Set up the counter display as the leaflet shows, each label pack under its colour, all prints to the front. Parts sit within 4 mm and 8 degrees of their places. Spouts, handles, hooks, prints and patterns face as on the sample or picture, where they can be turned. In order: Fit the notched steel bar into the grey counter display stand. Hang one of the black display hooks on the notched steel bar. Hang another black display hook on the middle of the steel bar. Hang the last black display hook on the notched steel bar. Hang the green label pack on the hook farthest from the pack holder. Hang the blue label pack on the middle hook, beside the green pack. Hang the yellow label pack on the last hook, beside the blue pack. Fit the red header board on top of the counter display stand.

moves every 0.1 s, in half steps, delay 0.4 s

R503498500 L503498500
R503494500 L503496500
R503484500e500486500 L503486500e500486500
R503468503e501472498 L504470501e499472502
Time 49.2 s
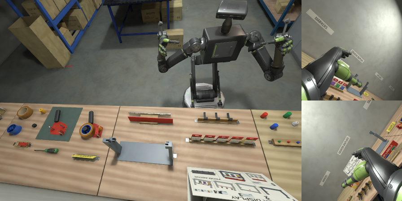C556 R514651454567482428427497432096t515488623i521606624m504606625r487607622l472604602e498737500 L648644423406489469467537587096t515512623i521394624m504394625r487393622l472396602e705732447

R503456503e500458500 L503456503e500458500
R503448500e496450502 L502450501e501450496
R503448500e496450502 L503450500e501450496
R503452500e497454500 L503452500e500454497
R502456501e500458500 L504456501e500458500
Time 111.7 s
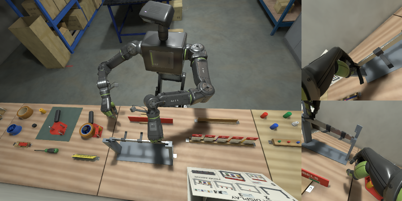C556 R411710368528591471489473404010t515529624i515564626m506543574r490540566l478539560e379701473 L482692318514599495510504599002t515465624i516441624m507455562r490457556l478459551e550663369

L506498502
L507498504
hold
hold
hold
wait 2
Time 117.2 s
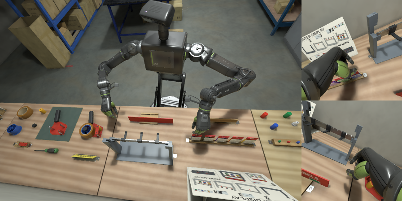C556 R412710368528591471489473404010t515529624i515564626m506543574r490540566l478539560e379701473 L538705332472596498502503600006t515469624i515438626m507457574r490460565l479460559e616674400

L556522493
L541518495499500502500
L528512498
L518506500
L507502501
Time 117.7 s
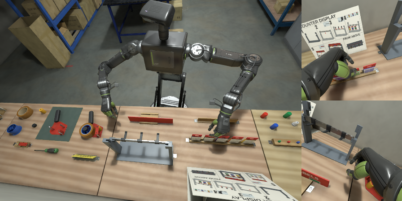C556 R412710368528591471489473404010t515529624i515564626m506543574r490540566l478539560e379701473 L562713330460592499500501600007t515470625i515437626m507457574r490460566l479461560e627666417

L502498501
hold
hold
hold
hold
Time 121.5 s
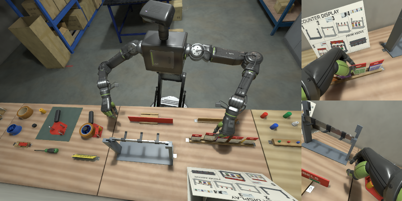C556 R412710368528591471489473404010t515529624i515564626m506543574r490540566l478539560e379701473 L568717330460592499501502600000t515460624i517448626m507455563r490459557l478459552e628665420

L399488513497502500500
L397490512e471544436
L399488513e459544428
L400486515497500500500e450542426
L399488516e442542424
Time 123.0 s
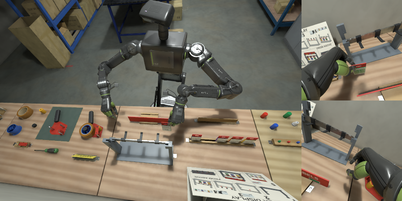C556 R412710368528591471489473404010t515529624i515564626m506543574r490540566l478539560e379701473 L498706346459591494501506600000t515460624i517448626m507455563r490458556l478458551e593685382

L402488513497500500500e397494485
L404488510e402492492
L410490507497500503500e409492498
L427492496e426490503
L445496484497498503500
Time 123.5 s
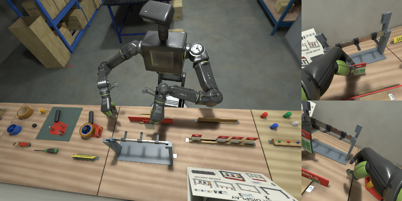C556 R411710368528591471489473404010t515529624i515564626m506543574r490540566l478539560e379701473 L470703349460591493501508600000t516460624i517448626m507455563r490457556l478458551e564685372

L462498473497496503500
L472500468497496503500
L479500466498496506500
L488500468
L494500476
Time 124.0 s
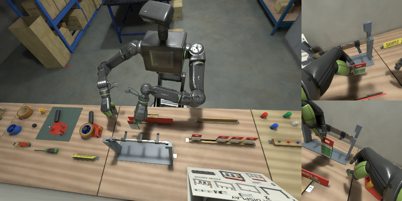C556 R411710368528591471489473404010t515529624i515564626m506543574r490540566l478539560e379701473 L447702349459591491500510599000t516460624i517448626m507455563r490457556l478458551e542683372

L497498485499498502500
L500498494
L501498498
hold
hold
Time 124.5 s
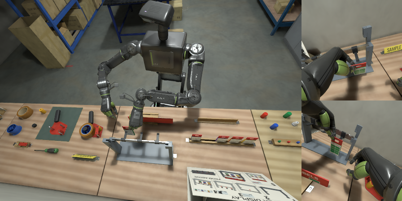C556 R411710368528591471489473404010t515529624i515564626m506543574r490540566l478539560e379701473 L441702340457590489497511599000t516460624i517448626m507455563r490457556l478458551e537683373

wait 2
L506498502
hold
L506498502
L504498501
hold
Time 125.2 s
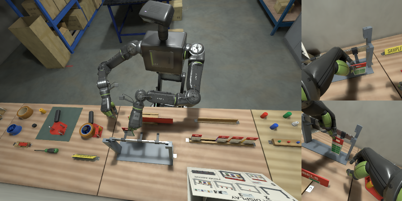C556 R411710368528591471489473404010t515529624i515564626m506543574r490540566l478539560e379701473 L441702339457589488496512599000t516460624i517448626m507455563r490457556l478458551e536683373

hold
hold
hold
hold
hold
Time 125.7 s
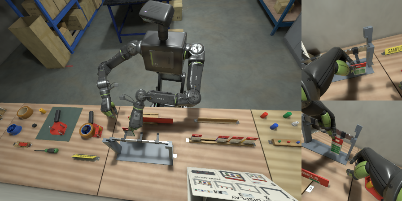C556 R411710368528591471489473404010t515529624i515564626m506543574r490540566l478539560e379701473 L441703339457589488496512599000t516460624i517448626m507455563r490457556l478458551e537683373

hold
L501496490496502502500
L498496477493504502500
L498500472490504502500
L498500472487502502500e501496498
L500502476485500503500e501496498
L500500482485500503500
L500502487490500502500
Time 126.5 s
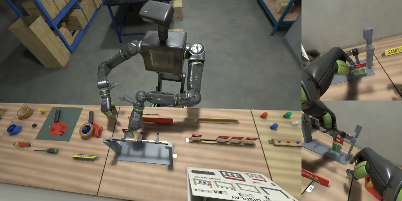C556 R411710368528591471489473404010t515529624i515564626m506543574r490540566l478539560e379701473 L440702336456589486498514599000t516460624i517448626m507455563r490457556l478458551e537683373

L501506493493500502500
hold
Lt503491497i501509497
Lt501497499i500503499
Lt500501500i500499500
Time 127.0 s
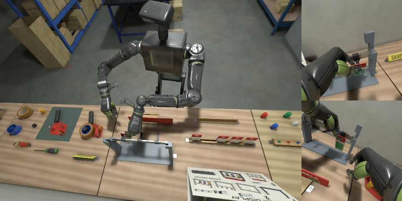C556 R411710368528591471489473404010t515529624i515564626m506543574r490540566l478539560e379701473 L439703330454586476498526597000t516460624i517448626m507455563r490457556l478458551e538683373

Lt500503500i500497500
L503498500t500505500i500495500
Lt500507500i499493499m500501505r500501502l500502504
Lt500504500i499495500m500501504r500502506l500501503
Lt499502500i499497500m500500505r500501504l501502506
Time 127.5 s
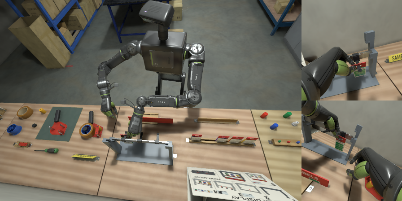C556 R411710368528591471489473404010t515529624i515564626m506543574r490540566l478539560e379701473 L439704329454585475498527596000t516461624i517447626m507455563r490457556l478458551e538684373

Lm500503505r500501503l500500504
Lm500502505r500500502l500500503
Lm500501504l500500502
Lr500500502
Lm500499502r500500502
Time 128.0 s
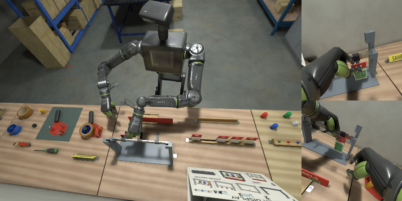C556 R411710368528591471489473404010t515529624i515564626m506543574r490540566l478539560e379701473 L439704329454585475498527596004t516467624i516439626m507456567r490459561l478460554e538684373

Ll501500501
Lm499499502r500500502
hold
Ll500501501
Lr500501501
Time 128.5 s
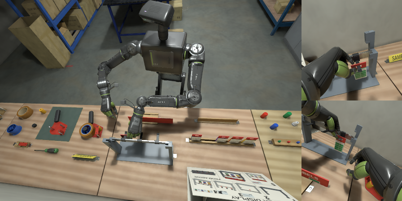C556 R411710368528591471489473404010t515529624i515564626m506543574r490540566l478539560e379701473 L439704329454585475498527596004t515467624i516439626m507457573r490459563l478460558e538684373

hold
hold
hold
hold
hold
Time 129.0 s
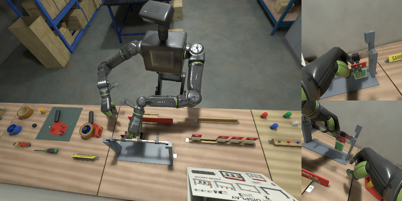C556 R411710368528591471489473404010t515529624i515564626m506543574r490540566l478539560e379701473 L439704329454585475498527596004t515467624i516439626m506456574r490459565l479461560e538684373

L510484506
L517468514
L522460532
L528460548t500503500i499497500
L551468549504500498500
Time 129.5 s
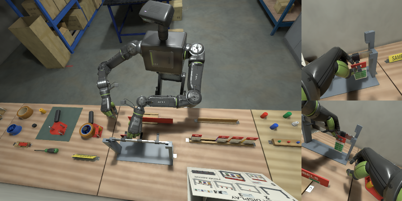C556 R411710368528591471489473404010t515529624i515564626m506543574r490540566l478539560e379701473 L439704329454585475498527596004t515467624i516439626m506456574r490460566l479461560e538684373

L581480538507500498500t500502500e565496492
L601498518507500498500e588504496
L609512502510500498500e598504502
L610518494510502498500
L609516493510502498500
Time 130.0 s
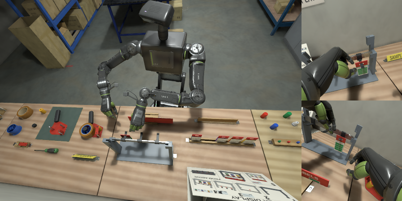C556 R411710368529591471489473404010t515529624i515564626m506543574r490540566l478539560e379701473 L446695338454586476498526596007t515469624i515438625m506456575r490460566l479461560e544682371

L607516492510500498500
L607518492508500497500
L609518493508502497500e602490540
L609516493510502498500e600484546
L609516493510500498500e595482552
